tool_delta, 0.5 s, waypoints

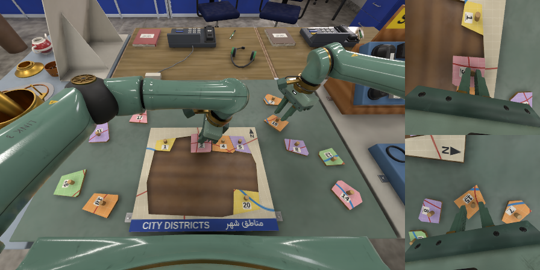R 298 453 387, -16 99 -6, -35 0 94, 28. L -2 454 283, -34 94 4, 12 0 99, 11. Base. Head 0 57. Camera 500, 0 84 54, 100 0 0

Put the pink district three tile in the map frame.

R497500512 L496502507500500501489 B500500500
